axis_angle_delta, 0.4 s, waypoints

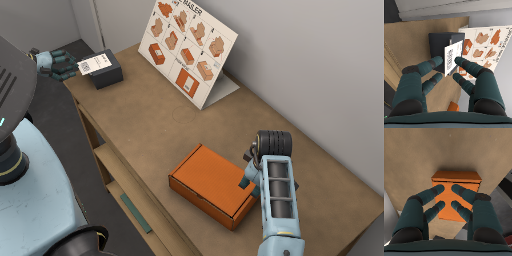R 529 -143 162, 10 17 -98, -96 -23 -14, 12, tips 18 -14 131, 19 14 131, -19 13 131, -19 -13 131. L 376 647 95, 86 -13 -49, 48 -7 87, 21, tips 18 19 131, 19 -18 130, -19 -19 131, -19 17 130. Base. Camera 83 -454 1018, 39 50 -77, 79 -61 0

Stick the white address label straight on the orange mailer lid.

right position: 0.0 0.0 0.0; gripper: 1.2; thumb: 0.0 0.0 0.0; index: 0.0 0.0 0.0; middle: 0.0 0.1 0.0; ring: 0.0 0.0 0.0
left position: 2.5 -0.4 -1.7; rotation: -0.14 -0.99 0.06 1.1; gripper: 2.0; thumb: 0.0 -0.1 0.1; index: 0.0 0.0 0.0; middle: 0.0 0.0 0.0; ring: 0.0 0.0 0.0
base: 0.0 0.0 0.0
